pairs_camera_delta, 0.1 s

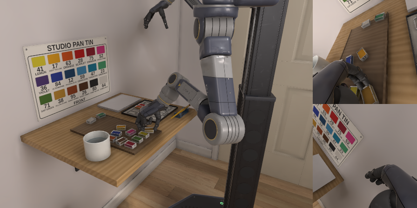R -1 -432 1304, 0 93 37, -98 -7 17, 96, tips 15 -12 123, 21 106 124, 4 106 125, -13 107 122, -28 104 102. L -31 102 998, -2 93 38, 100 1 1, 34, tips 15 -22 124, 23 -71 125, 6 -71 125, -10 -40 64, -21 -39 57. Base. Camera 495, 0 -93 -37

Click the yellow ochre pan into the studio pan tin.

R: position x=+0 y=+0 z=+0 rotation rx=+0.0 ry=+0.0 rz=+0.0 | L: position x=+0 y=-7 z=-3 rotation rx=+0.1 ry=+0.1 rz=+0.1 grip=-15 thumb thumb_x=+3 thumb_y=-29 thumb_z=-8 index index_x=-1 index_y=+15 index_z=-3 middle middle_x=+0 middle_y=+13 middle_z=-4 ring ring_x=+0 ring_y=+0 ring_z=-2 little little_x=+1 little_y=-1 little_z=-2 | base forward=+0 left=+0 turn_left=+0.0
